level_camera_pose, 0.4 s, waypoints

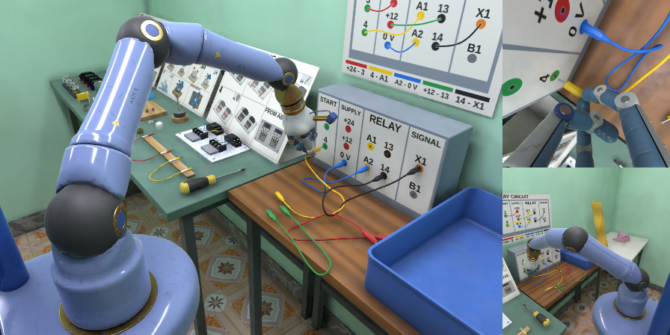R 148 502 947, 33 92 21, -77 40 -51, 13, tips 0 29 102, 7 -1 142, -7 -1 142. Base. Camera 582, -1 50 86, 100 2 0
R537626487533592521423540449013t500500500i500500500m500500500 B500500500

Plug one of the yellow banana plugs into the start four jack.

R538625487529594518421534449014i484499490m515499492
